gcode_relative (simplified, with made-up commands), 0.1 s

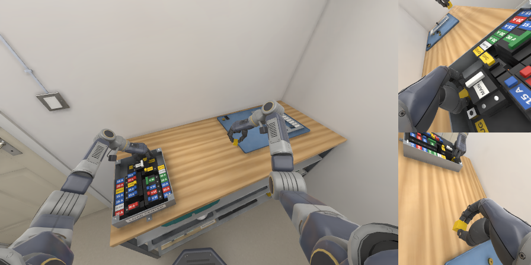R 600 -228 154, 0 0 -100, 35 94 0, 17, tips 15 31 124, 23 62 125, 6 63 125, -10 43 56, -22 42 51. L 573 282 41, -2 -4 -100, -29 96 -3, 12, tips 9 -33 123, 24 -55 123, 5 -64 126, -10 -43 56, -22 -41 51. Base. Head -3 43. Camera 114 -4 673, 73 -4 -68, -5 -100 0

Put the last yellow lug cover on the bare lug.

T1 G91 G1 X0.0 Y0.0 Z0.0 A0.0 B0.0 C0.0 S2.3
T1 M100 (thumb) 0.1 -1.0 0.5
T2 G91 G1 X-0.5 Y-0.1 Z-1.7 A-0.2 B0.1 C-0.3 S0.0
T2 M100 (thumb) 0.9 0.0 -0.3
T2 M100 (index) 0.1 -1.3 0.3
